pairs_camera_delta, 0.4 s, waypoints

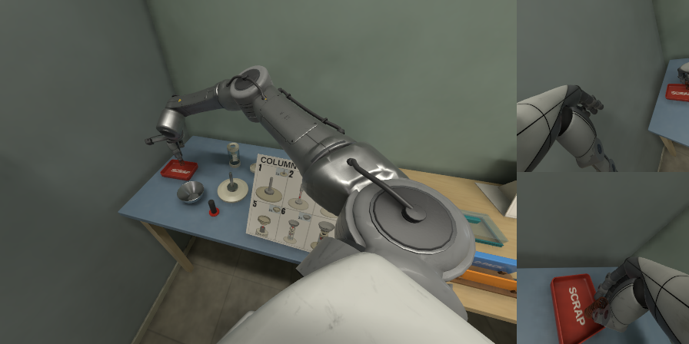R -366 -74 791, 1 72 69, -51 -59 63, 13, tips 16 34 134, 26 64 136, 7 64 135, -12 47 60. L -532 -67 267, 0 72 70, 64 54 -55, 104, tips 9 10 133, 25 -112 135, 6 -113 135, -11 -113 131. Base. Head -39 44. Camera 613, 0 -72 -70

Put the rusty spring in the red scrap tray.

R: position x=-27 y=+2 z=+21 rotation rx=+0.5 ry=-2.7 rz=-1.8 grip=-13 thumb thumb_x=+0 thumb_y=+15 thumb_z=-5 index index_x=-2 index_y=-9 index_z=-3 middle middle_x=+0 middle_y=-6 middle_z=-3 ring ring_x=+0 ring_y=+0 ring_z=+0 | L: position x=+0 y=+0 z=+0 | base forward=+0 left=+0 turn_left=+0.0
